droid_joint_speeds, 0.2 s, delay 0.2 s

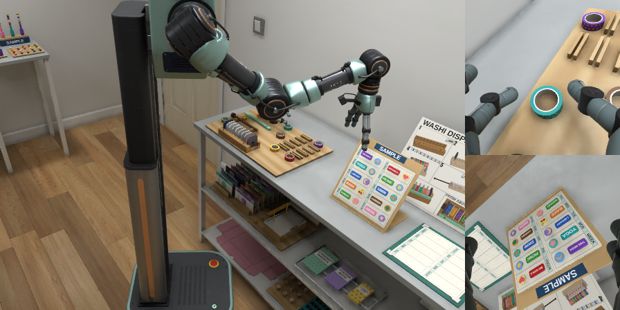R joints 41 -16 73 -13 -114 -85, 594 -113 306, 0 0 -100, 0 100 0, 126, tips 0 -75 146, 12 74 147, -12 74 147. L joints -9 33 59 127 -33 -32, 481 445 71, 82 -29 -49, -43 -88 -20, 68, tips 0 34 146, 12 -71 147, -12 -32 147. Torso joints 904. Base. Camera 115 -1217 943, 6 84 -55, 100 -5 4

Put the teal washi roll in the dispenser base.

[0.00, 0.00, 0.00, 0.00, 0.00, 0.00, 0.00, 0.000, 0.000, 0.000, 0.000, 0.000, 0.000, 0.000, 0.000, 0.000, 0.04, -0.02, -0.09, 0.04, -0.05, -0.07, 0.46, 0.000, 0.000, 0.000, 0.000, 0.000, 0.000, 0.000, 0.000, 0.000, 0.000, 0.000, 0.000, 0.00]
